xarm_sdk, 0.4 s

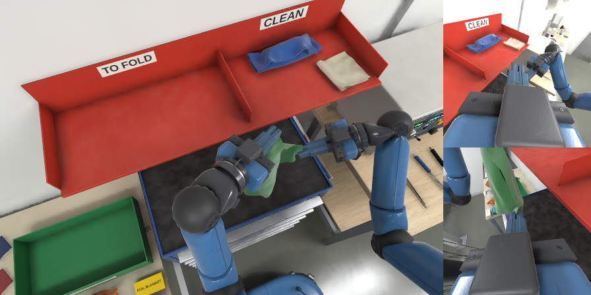R 548 -119 354, 21 92 -34, 97 -22 0, 2. L 553 -6 516, 44 -87 -25, -89 -45 0, 2. Base. Camera 345 178 991, 42 -15 -90, -37 -93 -2
right.set_servo_cartesian([548.1, -118.7, 353.6, -180.0, -70.2, 77.1])
right.set_gripper_position(16)
left.set_servo_cartesian([552.6, -6.4, 515.6, -179.3, -75.7, -63.9])
left.set_gripper_position(18)
base.move(0.0, 0.0, 0.0)

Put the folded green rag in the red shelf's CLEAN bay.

right.set_servo_cartesian([551.8, -146.6, 391.5, -180.3, -71.1, 65.5])
right.set_gripper_position(3)
left.set_servo_cartesian([556.2, -1.9, 514.6, -179.6, -75.7, -54.3])
left.set_gripper_position(0)
base.move(0.2, 0.0, 0.0)
